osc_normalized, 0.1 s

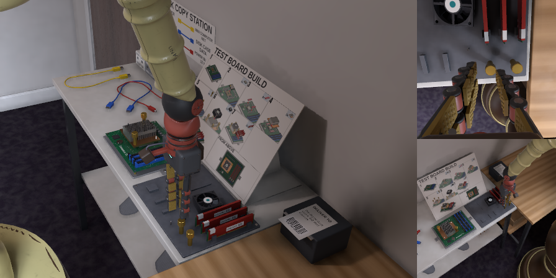R 512 150 80, 0 0 -100, -12 -99 0, 27. Camera 42 -562 830, 51 67 -55, 81 -58 4

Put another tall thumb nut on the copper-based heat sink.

[-0.003, -0.011, -0.012, 0.003, 0.004, 0.004, 0.60]
